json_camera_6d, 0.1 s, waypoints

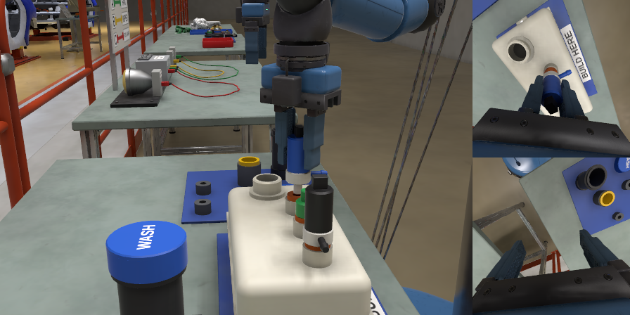R 49 -243 1224, 2 95 31, -23 30 -92, 94. L 85 -2 695, 2 95 31, 81 17 -56, 30. Base. Camera 400, -2 -95 -31
{"right": {"position": [0.049, -0.243, 1.224], "rotation": [0.973, 0.052, -0.225, -0.230, 0.304, -0.925], "gripper": 0.094}, "left": {"position": [0.085, -0.002, 0.695], "rotation": [0.587, -0.257, 0.767, 0.809, 0.168, -0.563], "gripper": 0.030}, "base": [0.000, 0.000, 0.000]}

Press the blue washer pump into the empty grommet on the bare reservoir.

{"right": {"position": [0.049, -0.243, 1.224], "rotation": [0.973, 0.052, -0.225, -0.230, 0.304, -0.925], "gripper": 0.094}, "left": {"position": [0.085, 0.006, 0.698], "rotation": [0.586, -0.258, 0.768, 0.810, 0.167, -0.562], "gripper": 0.000}, "base": [0.000, 0.000, 0.000]}
